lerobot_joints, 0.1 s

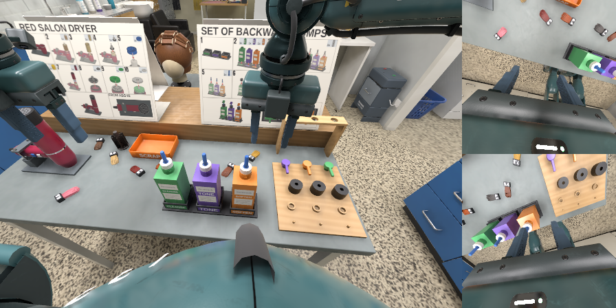R joints 122 23 -101 106 -62 85 -93, 381 -46 234, 0 -1 -100, -15 -99 1, 48. L joints 123 79 -95 119 -70 110 -133, 331 351 257, 1 0 -100, 6 -100 0, 76. Torso joints 344. Base. Head 5 46. Camera 109 7 465, 69 6 -72, 9 -100 0
{"right_j1.pos": 121.7, "right_j2.pos": 23.2, "right_j3.pos": -101.4, "right_j4.pos": 105.5, "right_j5.pos": -61.9, "right_j6.pos": 85.0, "right_j7.pos": -93.3, "right_grip.pos": 44, "left_j1.pos": 122.9, "left_j2.pos": 79.3, "left_j3.pos": -94.5, "left_j4.pos": 119.5, "left_j5.pos": -70.3, "left_j6.pos": 110.5, "left_j7.pos": -133.0, "left_grip.pos": 70, "t1.pos": 343.9, "forward.pos": 0.0, "left.pos": 0.0, "turn_left.pos": 0.0, "pan.pos": 5.1, "tilt.pos": 46.0}

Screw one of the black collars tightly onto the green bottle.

{"right_j1.pos": 120.8, "right_j2.pos": 27.8, "right_j3.pos": -106.7, "right_j4.pos": 108.4, "right_j5.pos": -64.9, "right_j6.pos": 81.3, "right_j7.pos": -88.1, "right_grip.pos": 48, "left_j1.pos": 123.0, "left_j2.pos": 79.2, "left_j3.pos": -94.5, "left_j4.pos": 119.4, "left_j5.pos": -70.2, "left_j6.pos": 110.6, "left_j7.pos": -132.9, "left_grip.pos": 70, "t1.pos": 343.0, "forward.pos": -0.2, "left.pos": -0.2, "turn_left.pos": 0.0, "pan.pos": 5.1, "tilt.pos": 46.0}
